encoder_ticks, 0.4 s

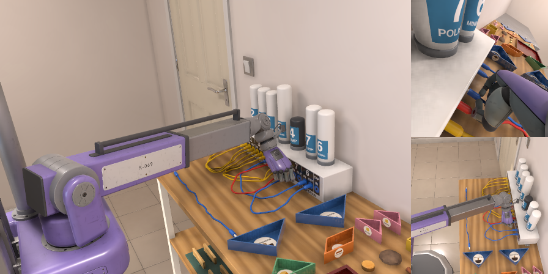R joints -20 81 276 -29 -85 120, 801 176 31, 18 15 -97, -4 -99 -16, 0, tips 17 36 104, 19 58 104, 6 36 87, -9 31 78, -18 32 70. Torso joints 707. Base. Camera 21 -888 767, 38 84 -38, 89 -45 -11
1820,2972,276,1714,1081,3411,0,17,36,104,19,58,104,6,36,87,-9,31,78,-18,32,70,707,0,0,2048

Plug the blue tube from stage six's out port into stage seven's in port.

1822,2973,285,1715,1076,3418,0,20,53,93,23,41,92,6,33,80,-9,30,72,-16,32,64,707,0,0,2048
